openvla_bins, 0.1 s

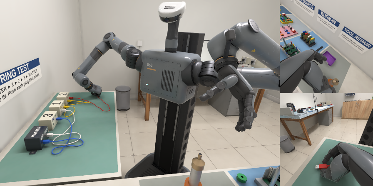R -352 6 1294, -33 51 79, 94 7 35, 6, tips 17 31 124, 25 62 125, 6 44 75, -13 40 67. L 218 45 425, -63 73 -26, -78 -58 25, 96, tips 17 13 122, 29 -106 123, 6 -107 125, -18 -107 121. Base. Camera 506, 5 -93 -36

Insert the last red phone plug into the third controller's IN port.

128 128 128 128 128 128 0 128 129 128 128 127 128 128 128 128 128 128 128 128 128 128 128 128 128 255 128 128 128 128 128 128 128 128 128 128 128 128 128 128 128
